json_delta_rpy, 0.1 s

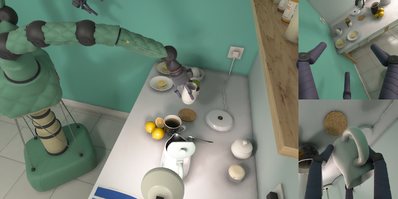R 724 -598 169, 37 -30 -88, 88 41 23, 73. L 501 32 417, 52 -70 -50, -79 -61 2, 102. Camera 169 -1190 869, 35 64 -69, 88 -48 1

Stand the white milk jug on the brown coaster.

{"right": {"position": {"x": 2.9, "y": 0.3, "z": -19.2}, "rotation": {"roll": -0.1, "pitch": 0.0, "yaw": 1.5}, "grip": 0.63}}
